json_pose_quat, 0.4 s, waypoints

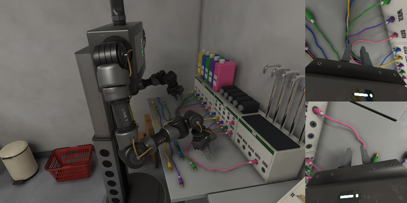R 472 -221 86, 41 -11 -90, -59 -79 -17, 26. L 343 314 116, 32 27 -91, 88 -44 18, 26. Base. Camera 293 -913 745, -11 88 -46, 99 9 -6
{"right": {"position": [0.472, -0.221, 0.086], "rotation": [0.017, -0.920, 0.326, -0.218], "gripper": 0.026}, "left": {"position": [0.343, 0.314, 0.116], "rotation": [0.030, -0.821, -0.529, -0.212], "gripper": 0.026}, "base": [0.000, 0.000, 0.000]}

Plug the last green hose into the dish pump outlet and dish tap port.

{"right": {"position": [0.410, -0.219, 0.069], "rotation": [-0.023, -0.828, 0.521, -0.209]}, "left": {"position": [0.252, 0.422, 0.077], "rotation": [0.075, -0.682, -0.700, -0.197]}}
